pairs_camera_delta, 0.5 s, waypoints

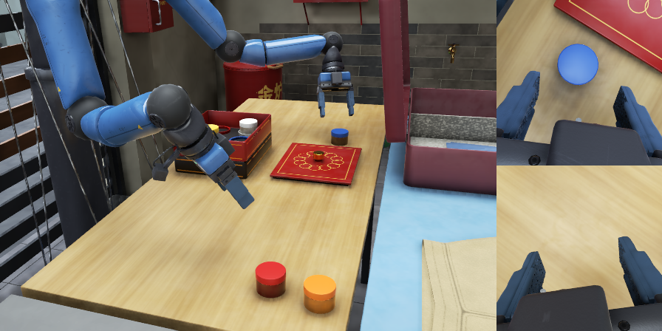R -26 50 933, 49 67 56, 46 34 -82, 78. L 275 -165 1477, 6 99 -15, -100 5 -3, 78. Base. Camera 526, -4 -92 -39

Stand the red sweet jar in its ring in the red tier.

R: position x=+32 y=+92 z=-141 rotation rx=+0.2 ry=+10.6 rz=+4.6 | L: position x=+0 y=+0 z=+0 | base forward=+0 left=+0 turn_left=+0.0
